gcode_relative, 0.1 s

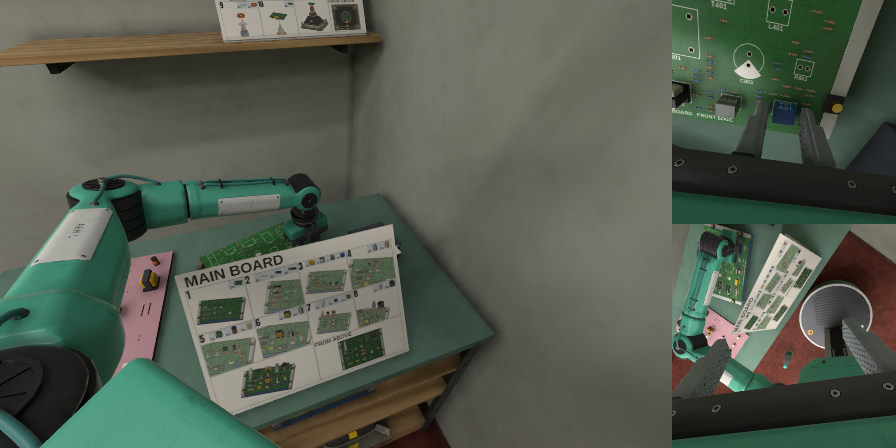R 459 76 1499, 8 18 -98, -4 -98 -19, 110. L 618 378 836, 0 0 -100, 89 -45 0, 30. Base. Camera 131 41 1442, 68 35 -65, 45 -89 0

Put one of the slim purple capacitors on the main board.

T2 G91 G1 X-5.2 Y6.4 Z14.6
